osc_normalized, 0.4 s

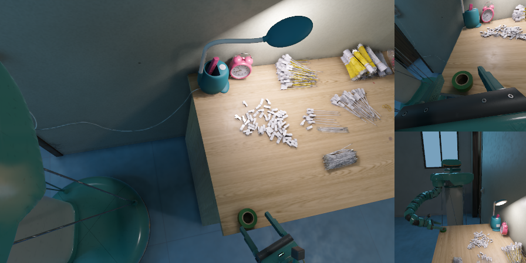R 633 -56 58, -33 86 -39, 93 36 0, 80. Camera 378 -54 842, 13 36 -92, 99 -11 10

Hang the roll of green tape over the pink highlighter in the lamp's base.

[-0.048, 0.078, -0.202, -0.017, -0.002, 0.002, 0.02]
